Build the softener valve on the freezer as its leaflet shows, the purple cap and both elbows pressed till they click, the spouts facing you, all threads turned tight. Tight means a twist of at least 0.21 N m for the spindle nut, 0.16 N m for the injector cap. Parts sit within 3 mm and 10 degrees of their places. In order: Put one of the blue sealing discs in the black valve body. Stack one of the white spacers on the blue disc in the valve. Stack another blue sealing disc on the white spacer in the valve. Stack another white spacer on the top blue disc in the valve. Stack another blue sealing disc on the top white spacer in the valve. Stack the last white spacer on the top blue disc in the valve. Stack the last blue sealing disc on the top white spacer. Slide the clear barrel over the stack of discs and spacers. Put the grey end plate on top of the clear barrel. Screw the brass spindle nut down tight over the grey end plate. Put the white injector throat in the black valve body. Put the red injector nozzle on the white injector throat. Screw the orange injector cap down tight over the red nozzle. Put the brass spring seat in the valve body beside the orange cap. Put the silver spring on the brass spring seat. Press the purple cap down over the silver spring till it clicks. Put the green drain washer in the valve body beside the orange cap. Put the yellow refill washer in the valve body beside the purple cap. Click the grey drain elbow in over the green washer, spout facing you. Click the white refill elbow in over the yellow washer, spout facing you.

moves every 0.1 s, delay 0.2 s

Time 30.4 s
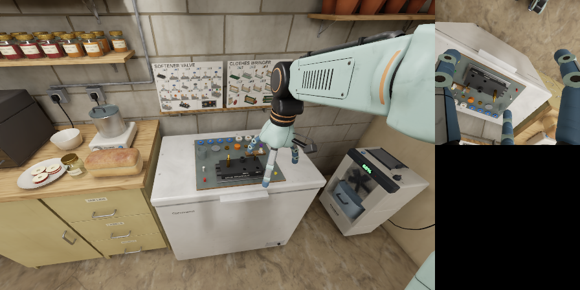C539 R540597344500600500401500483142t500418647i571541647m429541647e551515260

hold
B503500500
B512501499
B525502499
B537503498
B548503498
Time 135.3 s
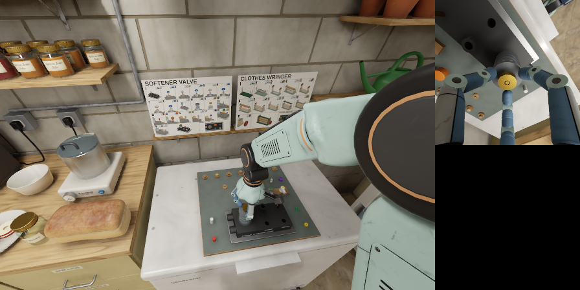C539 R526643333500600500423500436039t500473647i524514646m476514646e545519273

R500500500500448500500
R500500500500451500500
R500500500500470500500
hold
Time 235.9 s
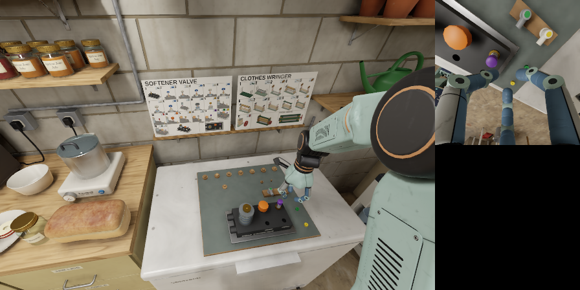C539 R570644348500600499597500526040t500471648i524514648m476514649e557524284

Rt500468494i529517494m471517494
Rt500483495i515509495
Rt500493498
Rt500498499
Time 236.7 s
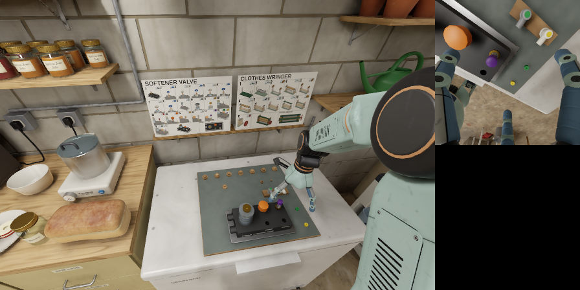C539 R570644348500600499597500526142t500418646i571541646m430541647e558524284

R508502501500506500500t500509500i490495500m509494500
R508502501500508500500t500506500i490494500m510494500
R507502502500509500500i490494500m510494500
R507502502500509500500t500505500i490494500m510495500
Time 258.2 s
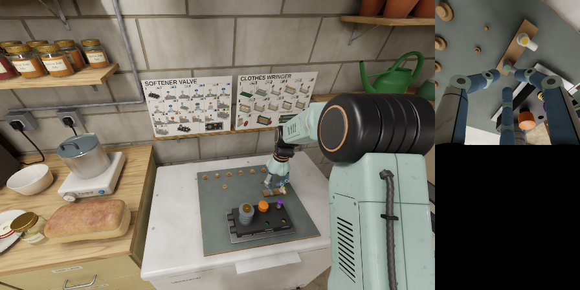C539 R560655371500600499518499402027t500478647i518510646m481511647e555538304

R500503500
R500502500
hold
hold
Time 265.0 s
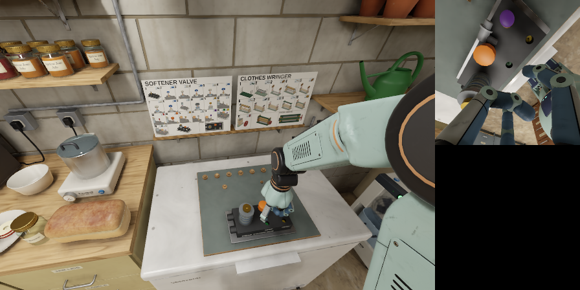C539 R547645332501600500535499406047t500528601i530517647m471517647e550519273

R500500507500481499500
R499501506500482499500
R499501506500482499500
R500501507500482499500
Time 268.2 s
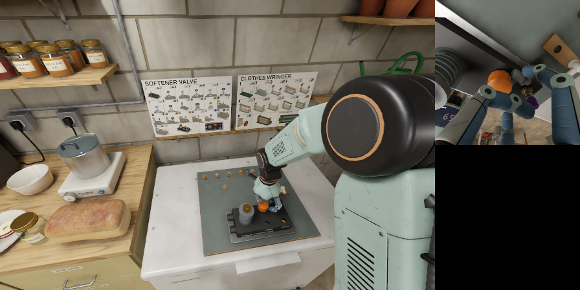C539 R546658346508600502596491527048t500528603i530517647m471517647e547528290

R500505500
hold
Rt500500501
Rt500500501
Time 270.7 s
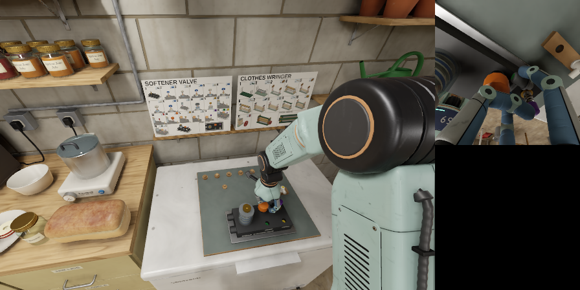C539 R548658347508600502596491527041t500528602i524514651m475514651e548528291

R495477502
R490476508i497500500
R484481516t500500499
R477494524
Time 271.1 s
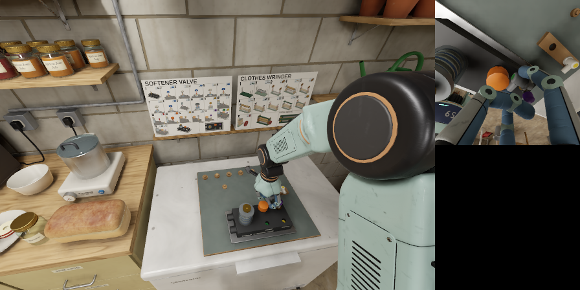C539 R545650348509600502596491527041t500528603i525514651m475514651e547525286

R474509529
R475523530500500501500
R479532527500500501500
R485538521
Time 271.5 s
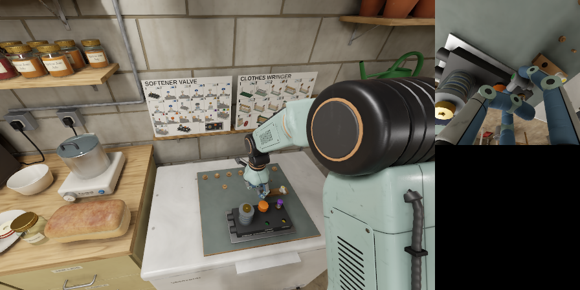C539 R535652359508600501596492527041t500528601i525514651m475514651e543532295

R491539514
R496531507
R500519502
R501509500
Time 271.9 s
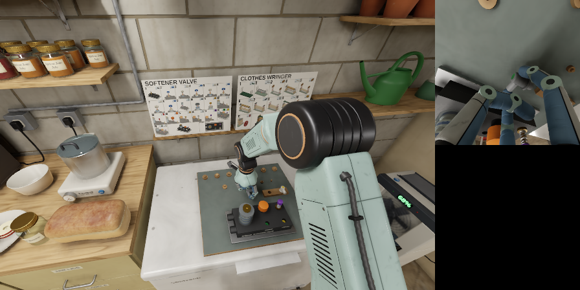C539 R530668366508600501596492526041t500528602i525514651m475514651e539542306

hold
hold
hold
R500504499502500499500
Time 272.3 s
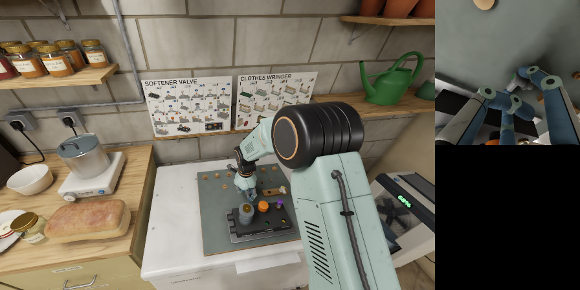C539 R530670366508600501596492527041t500528602i525514651m475514651e539543307

R499507499504500498500
R498505500
hold
hold
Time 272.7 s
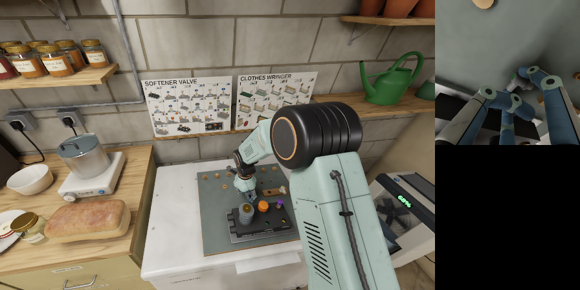C539 R530672366510599505596489526041t500528601i525514651m475514651e538544307

hold
Rt500500501i502501500m498501500
Ri504502500m496502500
Rm496502500
Rt500500499i502501499m498501499
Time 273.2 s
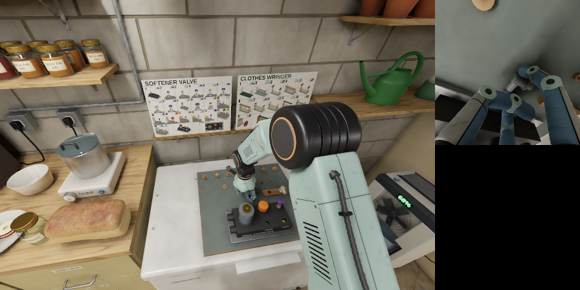C539 R530672366510599505596489526042t500528602i526515651m474515651e538544307

Ri502502499m498502499
Rt500500501i502502499m498502499
Rt500500501i502502499
Ri503501499m497501499
Ri503501499m497501499
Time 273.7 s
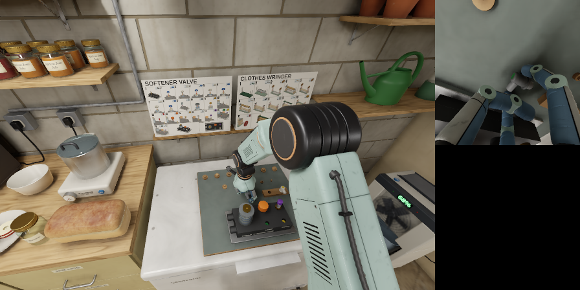C539 R530672366510599505596489526048t500528602i529517650m471517650e538544307

Rt500500499
Ri501501499m499501499
Rm500500499
R500500500500500499500t500500501i500500499m501500499
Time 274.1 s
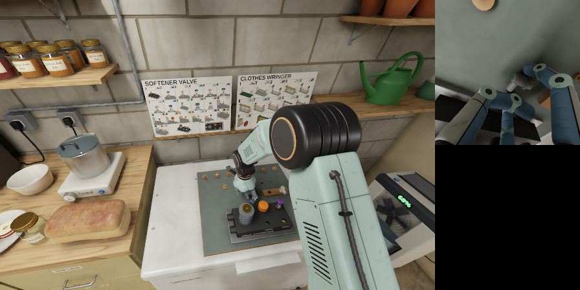C539 R530672366510599505596489526052t500528602i532518649m468518649e538544307

R499501500500503494500i499499499m501499499
R498502501499505489500m502499499
R498502501501504486500i498499499
R498501500503501485500t500500499
R498501500503500485500
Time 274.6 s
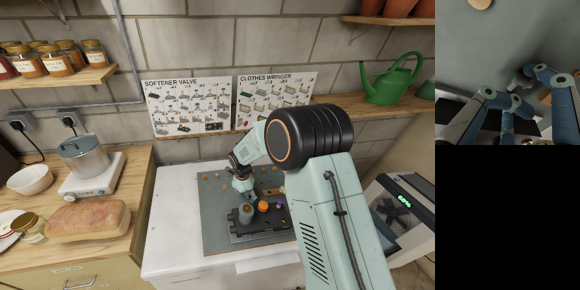C539 R530672366520598504595479522050t500528603i531518648m469518647e533546308

R499501500503500485500
R499502500503500484500
R498502500503500484500
R498503500504500485500t500500501
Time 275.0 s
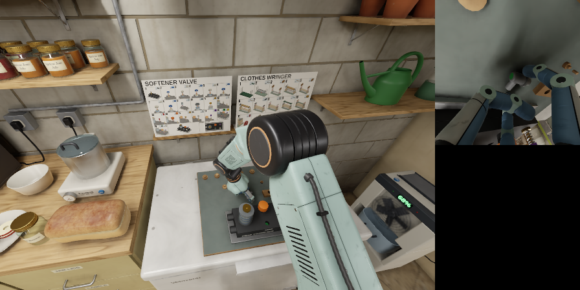C539 R530673366542591509588458520049t500528602i530517647m470517647e526550309

R499503500504500485500
R500503500503500485500t500500499
R499503500503500485500t500500499
R499502500502499491500
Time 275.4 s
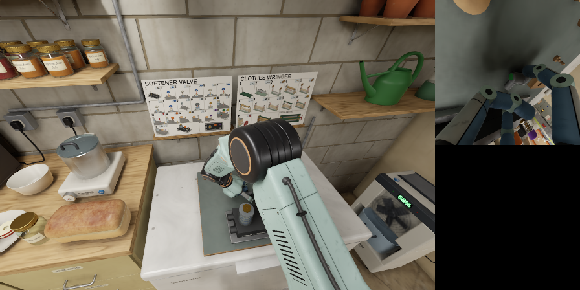C539 R530673366561578514576438517049t500528603i530517647m470517647e518557311

Rt500500501
R501500499500500499500
hold
hold
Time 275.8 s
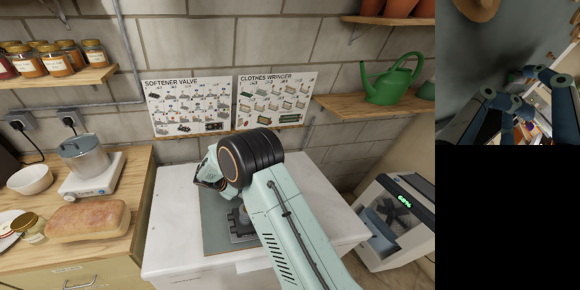C539 R530674366569571516569430516049t500529602i530517647m470517647e515560311

R499503500t500500499
R498506500
hold
R499501501500501501500t500500501
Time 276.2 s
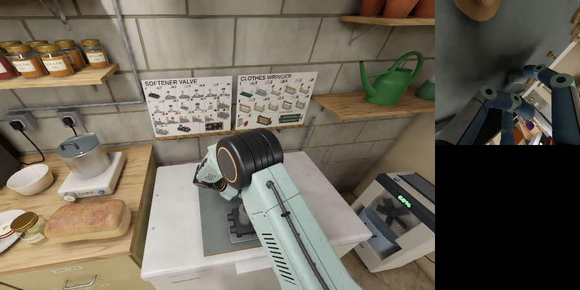C539 R530675366569570516569429516049t500529602i530517647m470517647e515561312

hold
R500500500500500500500
Ri496498500m504498500
Rt500500499i498499501m502499501
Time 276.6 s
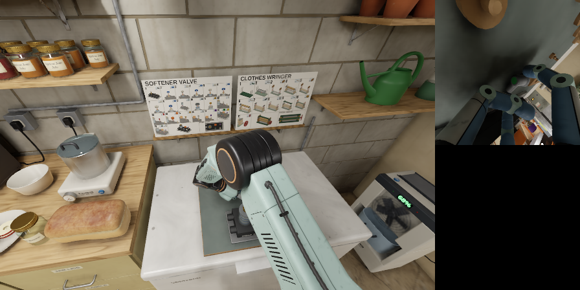C539 R529675366569571515569430515049t500529603i530517647m470517647e515562312

Ri498499501m502499501
Ri498498501m502499501
Rt500500501
Ri498499501m502498501
Ri497499501m502498501
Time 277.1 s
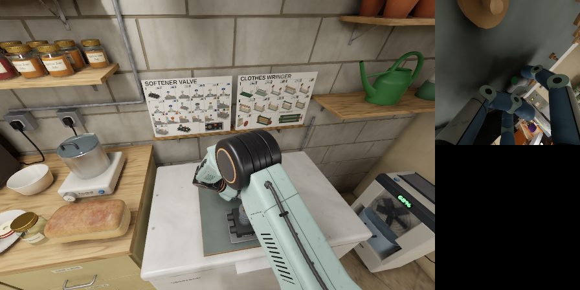C539 R529675366569571515569429516044t500529602i526515648m473515648e515562312

Rm503499501
Rt500500499i497499501m503499501
Ri497499501
hold
Ri497498500m503499500
Rt500500501i496498500m504499500
hold
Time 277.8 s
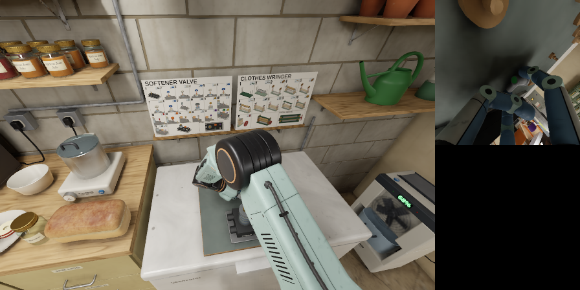C539 R529675366569571515569429516041t500529602i524514651m475514651e515561312

R501500500
Rt500500499
R501500500
hold
Rt500500501
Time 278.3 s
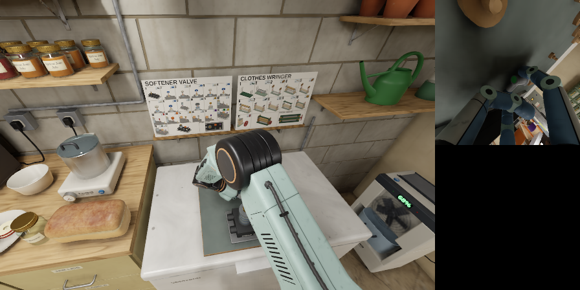C539 R529675366569571515569429516041t500529602i524513651m475514651e515561312

Ri496499499
Ri497499499m504498499
Ri494497498m505498499
Rt500500499
hold
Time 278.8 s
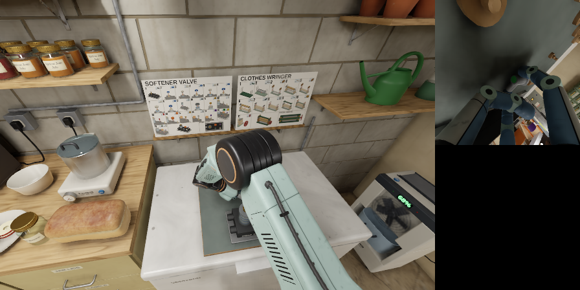C539 R529675366569571515569429516040t500529603i524513651m475514651e515561312

hold
hold
Rt500500501
hold
hold
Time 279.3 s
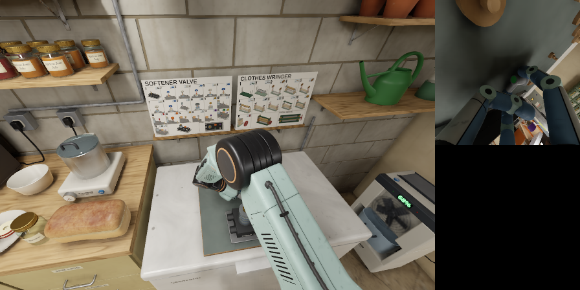C539 R530675366569571515569429516040t500529602i524513651m476513651e515561312

hold
R500499500
R500498500
R500496500
R500494500
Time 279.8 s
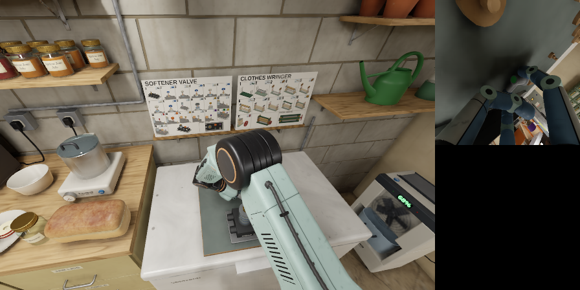C539 R530675366569571515569429516039t500529603i524512651m476513651e515561312

R503488500499500504500
R506483501498500508500
R509484501497500512500
R510488501497500516500
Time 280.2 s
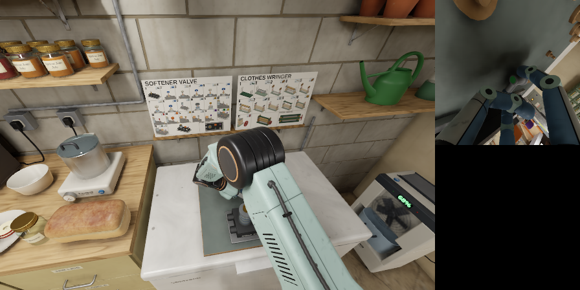C539 R530671366566574515572432516039t500529603i524511651m476513651e519555310

R511490501497500518500
R511492500496500518500
R511493501496500518500
R512493501496501518500
